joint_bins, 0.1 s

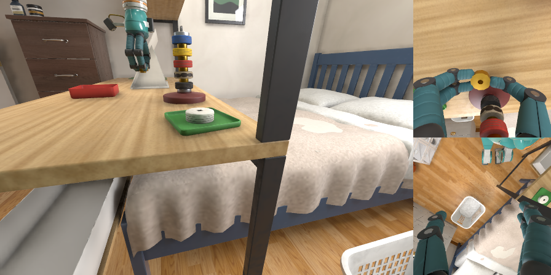R joints 156 73 -67 106 138 -115 -8, 335 -161 363, 0 0 -100, 0 100 0, 126, tips 0 -75 146, 12 74 147, -12 74 147. L joints 123 99 -96 83 -74 88 45, 509 509 92, -1 0 -100, 80 60 -1, 23, tips 0 19 129, 12 -20 130, -12 -21 130. Torso joints 350. Base. Head 34 23. Camera 167 52 107, 76 52 -39, 56 -83 0

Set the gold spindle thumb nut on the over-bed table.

128 128 128 128 128 128 128 255 128 128 128 128 128 128 128 128 128 118 128 126 131 128 116 115 17 128 128 128 128 128 128 128 128 128 128 128 128 128 128 128
